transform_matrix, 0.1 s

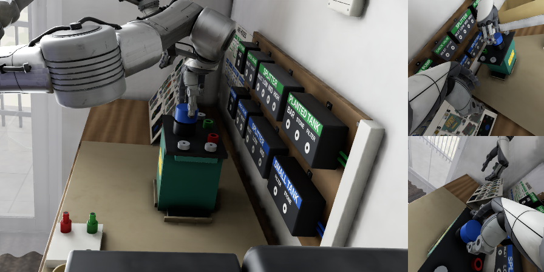R 649 0 275, 1 -1 -100, -6 100 -1, 58, tips 13 14 134, 25 88 136, 7 89 136, -11 44 71. L 572 269 315, -7 5 -100, -82 57 9, 44, tips 14 -21 134, 26 -81 136, 6 -80 135, -11 -44 71. Base. Camera 516 -941 623, 18 90 -40, 98 -13 14
right matrix: -0.998 -0.060 0.013 0.649 -0.061 0.998 -0.011 0.000 -0.013 -0.012 -1.000 0.275; gripper: 0.058; thumb: 0.013 0.014 0.134; index: 0.025 0.088 0.136; middle: 0.007 0.089 0.136; ring: -0.011 0.044 0.071
left matrix: -0.571 -0.818 -0.074 0.572 -0.821 0.569 0.048 0.269 0.003 0.088 -0.996 0.315; gripper: 0.044; thumb: 0.014 -0.021 0.134; index: 0.026 -0.081 0.136; middle: 0.006 -0.080 0.135; ring: -0.011 -0.044 0.071
base: 0.000 0.000 0.000

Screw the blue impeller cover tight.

right matrix: -0.862 -0.507 -0.002 0.647 -0.507 0.862 -0.007 0.002 0.005 -0.005 -1.000 0.274; thumb: 0.012 0.014 0.134
left matrix: -0.571 -0.818 -0.074 0.571 -0.821 0.569 0.046 0.271 0.005 0.087 -0.996 0.315; thumb: 0.013 -0.020 0.134
